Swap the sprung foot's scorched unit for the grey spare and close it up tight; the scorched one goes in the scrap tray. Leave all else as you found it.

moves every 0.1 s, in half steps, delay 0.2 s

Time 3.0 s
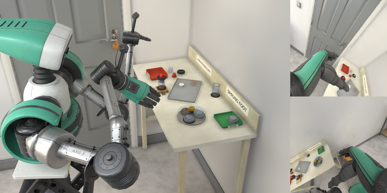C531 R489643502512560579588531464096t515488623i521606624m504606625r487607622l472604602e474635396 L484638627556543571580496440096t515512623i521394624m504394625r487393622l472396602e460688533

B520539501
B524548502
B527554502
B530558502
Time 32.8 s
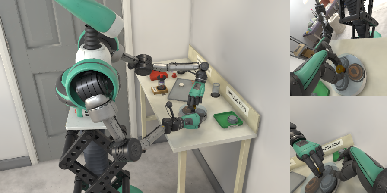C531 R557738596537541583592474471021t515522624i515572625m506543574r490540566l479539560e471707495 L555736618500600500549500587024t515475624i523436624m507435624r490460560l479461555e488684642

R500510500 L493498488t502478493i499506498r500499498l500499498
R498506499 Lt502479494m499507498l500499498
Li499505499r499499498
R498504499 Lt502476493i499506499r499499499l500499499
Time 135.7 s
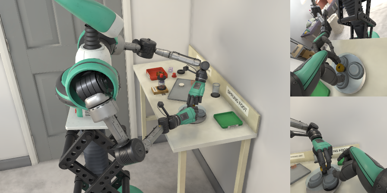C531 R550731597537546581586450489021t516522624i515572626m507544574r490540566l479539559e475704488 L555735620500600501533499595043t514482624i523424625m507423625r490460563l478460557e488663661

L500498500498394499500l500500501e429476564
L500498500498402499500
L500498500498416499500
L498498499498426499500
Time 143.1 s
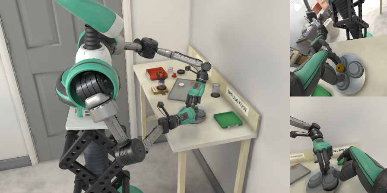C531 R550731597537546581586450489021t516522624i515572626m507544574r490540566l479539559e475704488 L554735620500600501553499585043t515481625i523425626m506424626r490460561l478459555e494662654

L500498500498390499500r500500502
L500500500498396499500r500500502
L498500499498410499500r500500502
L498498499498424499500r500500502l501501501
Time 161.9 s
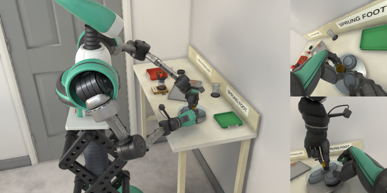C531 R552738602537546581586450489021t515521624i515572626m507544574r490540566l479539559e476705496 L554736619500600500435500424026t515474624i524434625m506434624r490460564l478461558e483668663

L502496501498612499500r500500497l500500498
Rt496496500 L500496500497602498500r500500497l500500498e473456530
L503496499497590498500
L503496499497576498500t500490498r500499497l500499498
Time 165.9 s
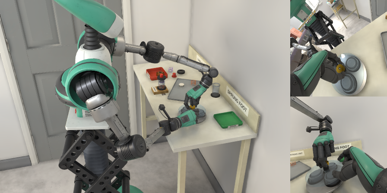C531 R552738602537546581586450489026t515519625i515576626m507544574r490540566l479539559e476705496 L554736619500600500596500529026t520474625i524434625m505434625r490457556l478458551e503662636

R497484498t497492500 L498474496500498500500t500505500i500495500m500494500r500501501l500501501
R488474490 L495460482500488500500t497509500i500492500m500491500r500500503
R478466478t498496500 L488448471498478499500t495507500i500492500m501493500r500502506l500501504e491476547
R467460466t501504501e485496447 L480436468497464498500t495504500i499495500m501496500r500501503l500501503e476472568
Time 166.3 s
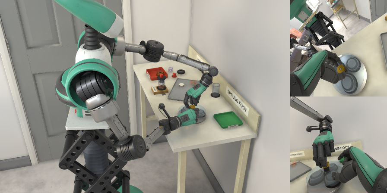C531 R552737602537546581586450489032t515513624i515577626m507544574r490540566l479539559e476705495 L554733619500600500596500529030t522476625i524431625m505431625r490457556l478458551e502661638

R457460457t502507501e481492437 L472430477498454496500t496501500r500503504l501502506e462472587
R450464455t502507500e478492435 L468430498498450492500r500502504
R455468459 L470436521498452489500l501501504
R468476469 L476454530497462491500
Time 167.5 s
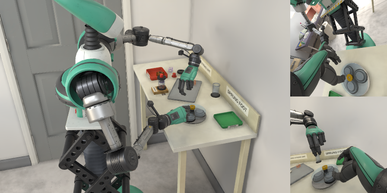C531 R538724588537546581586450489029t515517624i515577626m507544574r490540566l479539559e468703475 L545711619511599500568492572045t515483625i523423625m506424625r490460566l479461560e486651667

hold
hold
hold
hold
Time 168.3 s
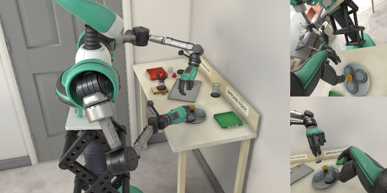C531 R538724588537546581586450489029t515517624i515577626m507544574r490540566l479539559e468702475 L545711619511599500569493572045t515483625i523423625m506424625r490460566l479461560e486651667

done
